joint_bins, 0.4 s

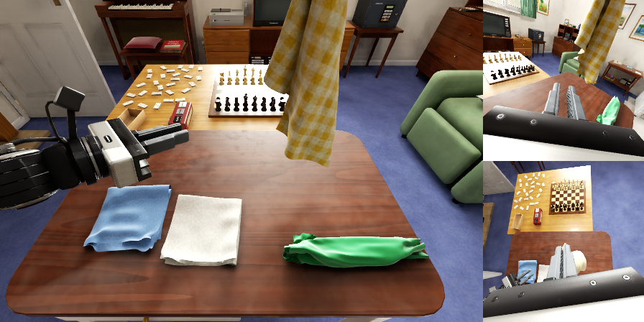R joints 121 23 -66 72 84 -104 38, 517 -110 1330, 57 14 -81, 22 -98 -1, 2. L joints 47 74 -65 135 16 -10 57, 425 112 1033, 63 -75 -17, -77 -64 1, 15. Torso joints 402. Base. Head 0 46. Camera 121 0 1276, 70 0 -72, 0 -100 0

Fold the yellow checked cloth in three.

128 128 128 128 128 128 128 8 128 128 128 128 128 128 128 34 128 128 128 128 128 87
